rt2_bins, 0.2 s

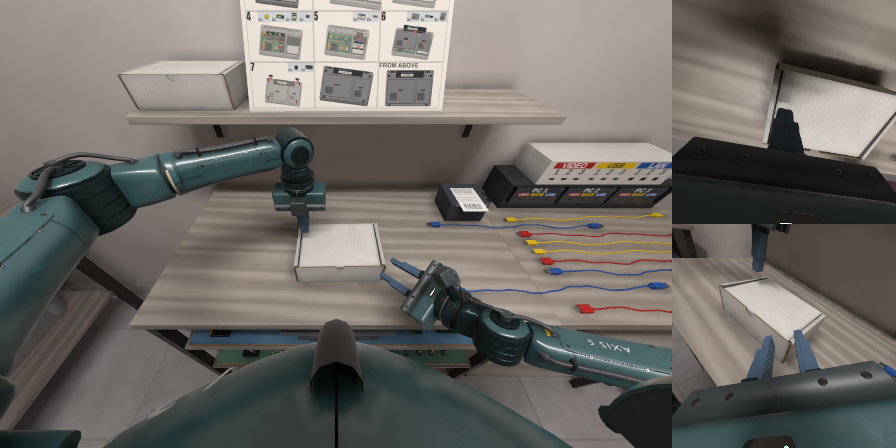R 384 -120 902, 75 57 -33, 66 -61 44, 28. L 504 79 913, -1 0 -100, 1 -100 0, 0. Base. Head 0 45. Camera 110 0 1318, 71 0 -71, 0 -100 0

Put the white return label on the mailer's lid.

0 134 104 128 110 108 135 190 139 140 129 128 128 128 255 128 128 128 128 128
